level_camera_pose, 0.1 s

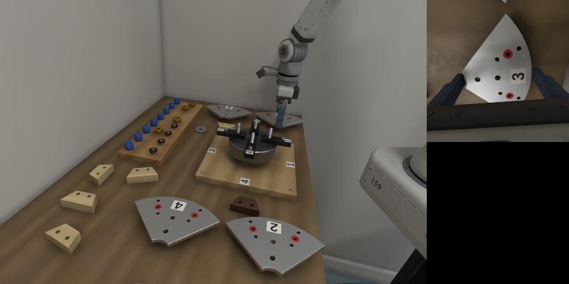R 251 356 796, 1 100 0, 24 0 97, 110. Base. Camera 388, 3 51 86, 100 -6 0
R563589449501600500524500597110 B500500500

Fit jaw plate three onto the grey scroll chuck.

R563589449501600500524500597070
